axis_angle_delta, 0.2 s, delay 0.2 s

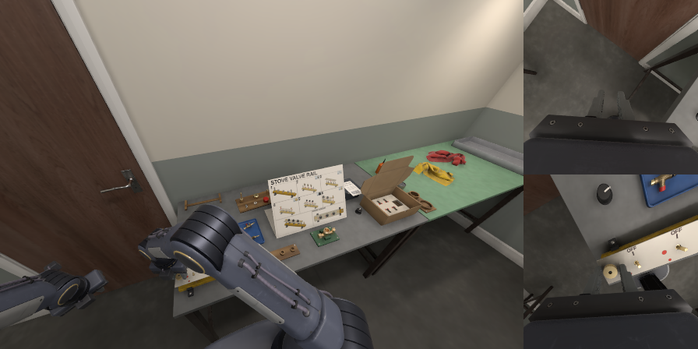R 415 169 96, 0 0 -100, -33 -94 0, 32. L 435 422 131, 33 20 -92, 50 -86 0, 24. Base. Head -20 39. Camera 53 -27 798, 73 -27 -62, -34 -94 0

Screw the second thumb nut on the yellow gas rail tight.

right position: 0.0 0.1 0.0; rotation: 0.00 0.00 1.00 54.4
left position: 0.0 0.0 0.0
base: 0.0 0.0 0.0
head: 0.1 0.0
